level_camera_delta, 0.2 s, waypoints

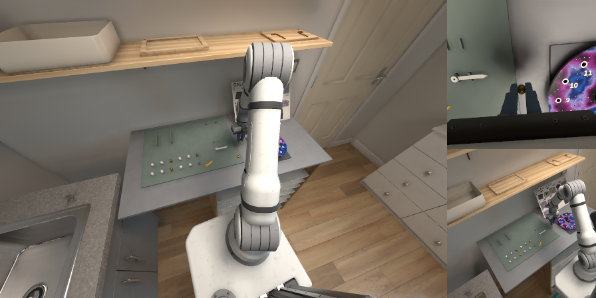R 100 632 609, -1 100 1, 96 1 28, 12. Base. Head -21 50. Camera 705, 0 76 65, 100 0 0

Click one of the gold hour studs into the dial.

R548502527500500499488 B500500500
